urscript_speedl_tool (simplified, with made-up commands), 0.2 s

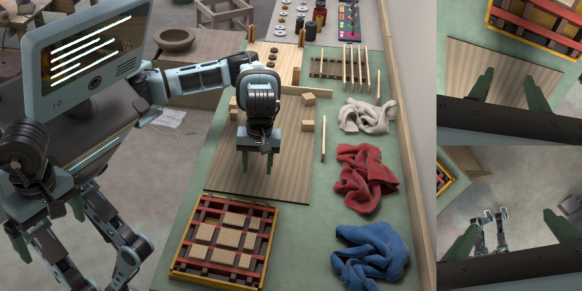R -308 658 566, 0 100 0, -60 0 -80, 110. L 101 826 940, 1 100 -2, -99 1 13, 51. Base. Camera 930, 0 62 78, 100 1 0

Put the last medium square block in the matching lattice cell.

right: speedl(in_tool([0.000, 0.000, 0.000, 0.00, 0.00, 0.00]), a=5)
right: rq_move(0)
left: speedl(in_tool([-0.226, -0.075, -0.002, 0.00, -0.03, -0.19]), a=5)
left: rq_move(136)
set_base([0.000, 0.000, 0.00])
